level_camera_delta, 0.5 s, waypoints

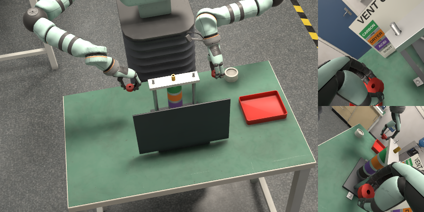R -212 1307 1264, -1 100 0, 100 1 1, 24, tips 13 21 104, 18 58 105, 3 57 105. L 111 1310 1316, 0 100 0, -39 0 92, 24, tips 13 -22 104, 18 -59 105, 3 -58 105. Base. Camera 1479, -6 75 66, 100 8 0

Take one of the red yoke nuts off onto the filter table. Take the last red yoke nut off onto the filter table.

R493613514500555499485t501513497i500491497m500496499 L502611516500524500485t501489498i500508498m500502499 B500500500
